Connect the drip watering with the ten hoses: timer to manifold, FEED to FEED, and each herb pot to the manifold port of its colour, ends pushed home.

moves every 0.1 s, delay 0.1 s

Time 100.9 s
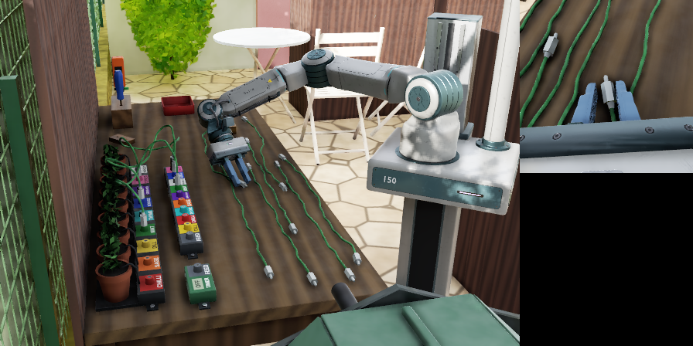C523 R489673636541567438417500445024e545606693

hold
hold
hold
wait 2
R500489499501499500500
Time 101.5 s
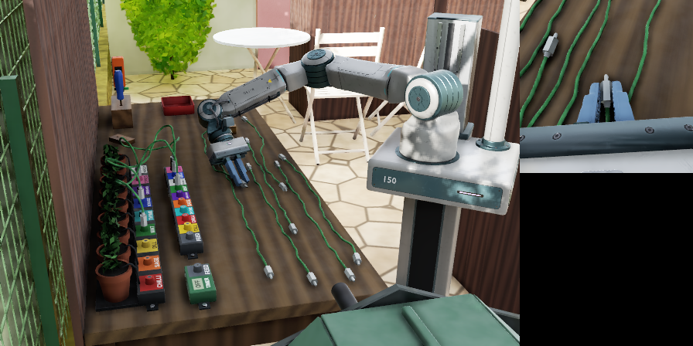C523 R489673636541567438417500445015e545606693

R500476499503498501500
R499463497507494505500
R498455495510490508500
R496451490513487511500
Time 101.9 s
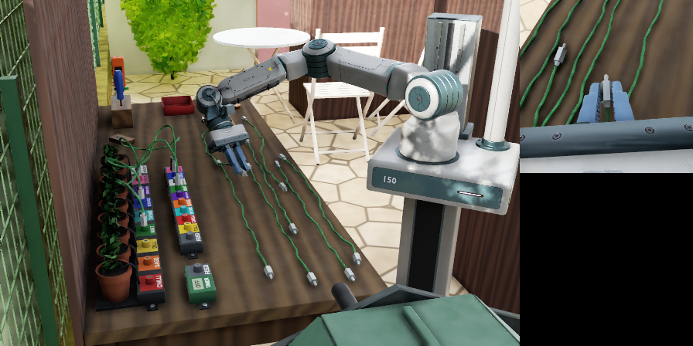C523 R489662636541573446420500440015e545598693

R494450485514485513500
R491453477514484515500
R488458469514484516500
R486465462513485517500
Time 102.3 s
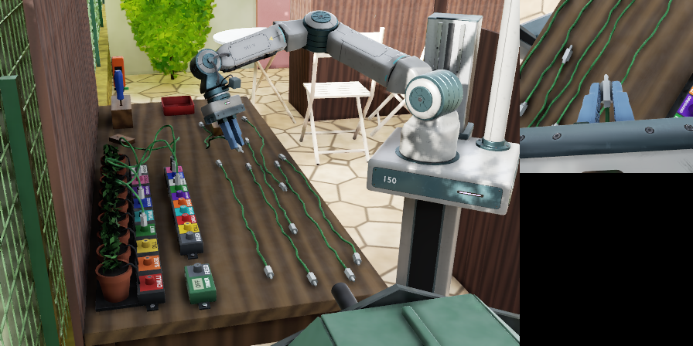C523 R485641628534590471435500424015e543577685

R483471457511485517500
R480477454510485518500
R476481453509485519500
R471484452508485519500
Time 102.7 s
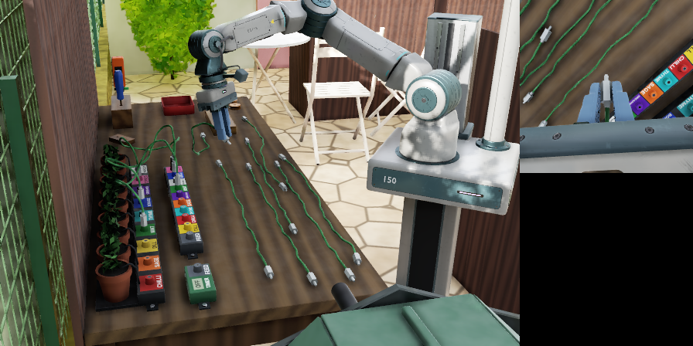C523 R477630609513599493454500411015e539564669

R466487454507485520500
R459491458506484520500
R453495464505484521500
R447504472503485521500
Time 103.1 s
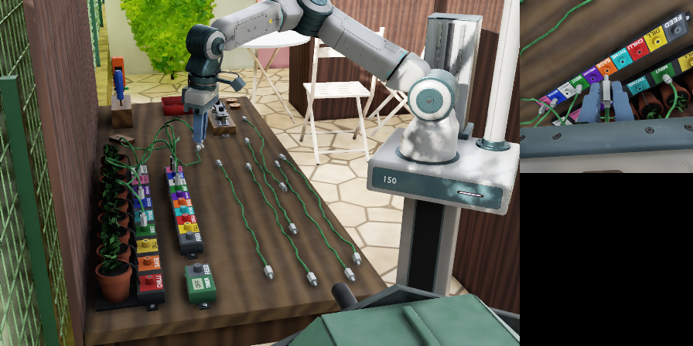C523 R461624590485599504476500403015e533559651

R445514480502485521500
R449528487501485521500
R457539491500485522500
R467545494498485522500
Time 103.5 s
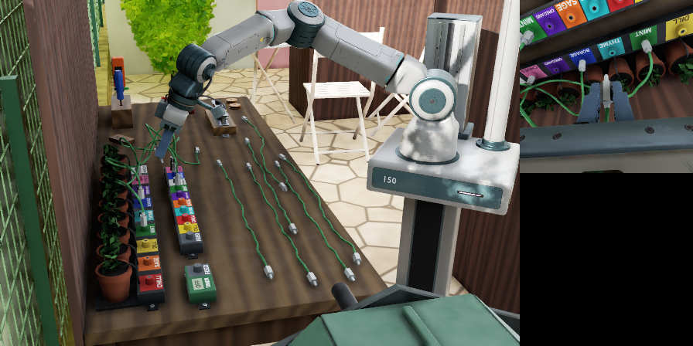C523 R439632582456590501499500400015e527565643

R476545495497485520500e494523515
R486541497497488515500e494524514
R492536498498492511500e494523510
R496529500499496506500
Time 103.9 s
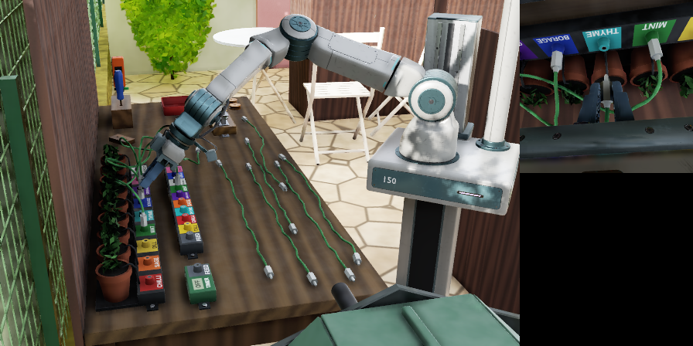C523 R430649580435575488518500402015e524575647

R499522501
R500513501
hold
hold
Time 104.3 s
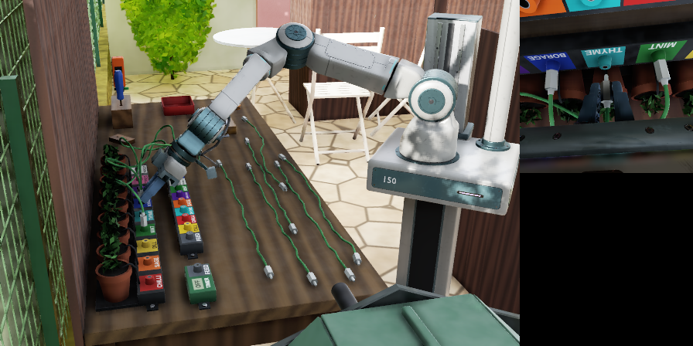C523 R429657580433573486520500402015e523580648

hold
hold
hold
R500502500500500499500
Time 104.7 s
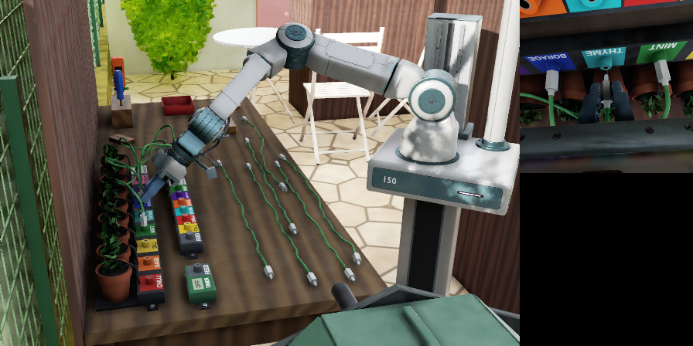C523 R429657580433573486520500402015e523580648

R500504500501499499500
R500506500
R500506500
R501506500
